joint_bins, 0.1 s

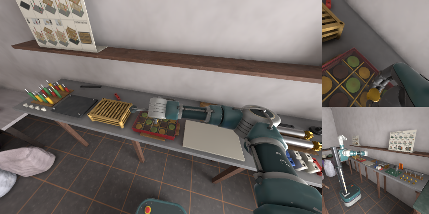R joints 78 19 -90 109 43 -85 85, 500 93 53, -3 2 -100, 99 12 -3, 17, tips 16 30 124, 23 62 125, 6 62 125, -10 43 56, -22 42 51. Torso joints 641. Base. Head 9 46. Camera 134 10 544, 69 10 -72, 15 -99 0

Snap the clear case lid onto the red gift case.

128 128 128 129 128 128 128 5 128 128 128 128 128 128 128 128 128 128 128 128 128 128 128 128 128 128 128 128 128
